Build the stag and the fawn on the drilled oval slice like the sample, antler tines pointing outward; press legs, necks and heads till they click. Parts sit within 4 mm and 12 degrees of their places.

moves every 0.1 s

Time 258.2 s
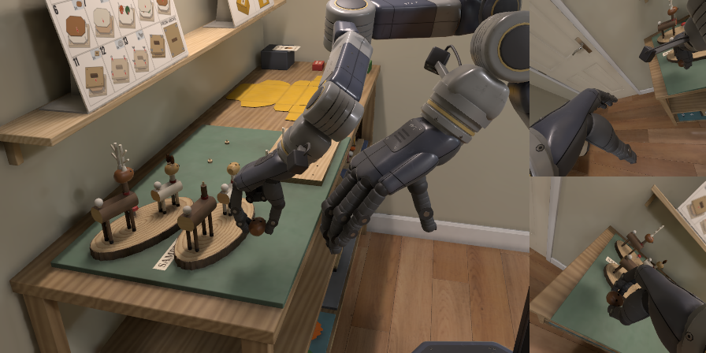C527 R493616433497600501404497529020t515527624i523563625m506562625r490540560l479540554e538547500 L531583377500600500599500513096t515512623i521394624m504394625r487393622l472396602e602589355

R493462507500503498500e499483503
R490466509500503498500e499483504 Le499500499
R488471512499503499500t500513497r499501499l500501498
R487477513499503499500
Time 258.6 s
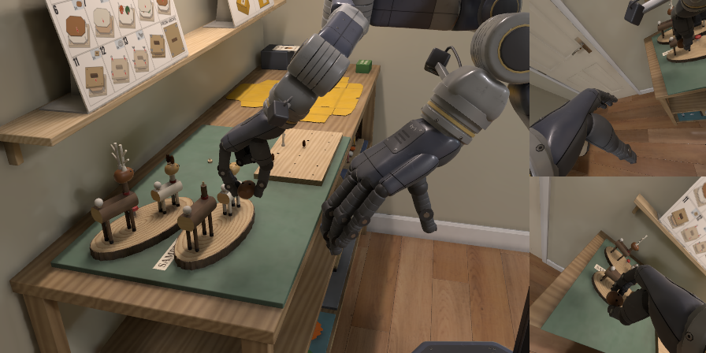C527 R489600436500600501406499533020t515527624i523563625m506562625r490541557l479541553e538540503 L531583377500600500599500513096t515512623i521394624m504394625r487393622l472396602e602589355

R485482514500502499500
R482489517500502499500r500501499
R479494520500503499500
R473498525499503499500
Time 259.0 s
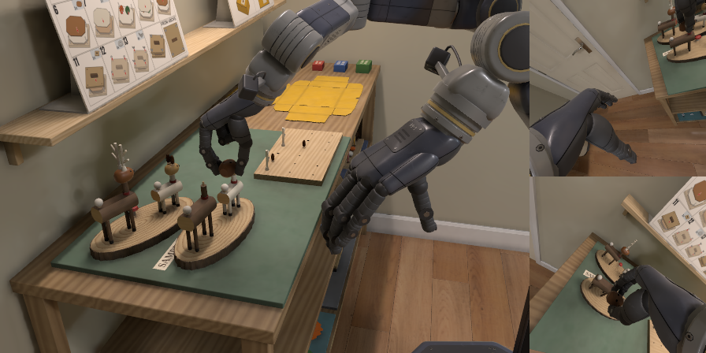C527 R480593444502600501407501537020t515527624i523563625m506562625r490542556l478541551e537539506 L531583377500600500599500513096t515512623i521394624m504394625r487393622l472396602e602589355

R470501527499503499500e498501507
R475507524
R484511516500502500500
R493512508
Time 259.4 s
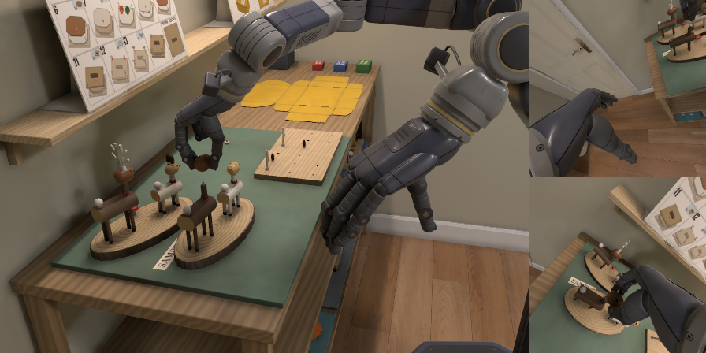C527 R469596454503600500409503541020t515527624i523563625m506562625r490542556l478541551e536540509 L531583377500600500599500513096t515512623i521394624m504394625r487393622l472396602e602589355

R499510503
R501506501
hold
hold
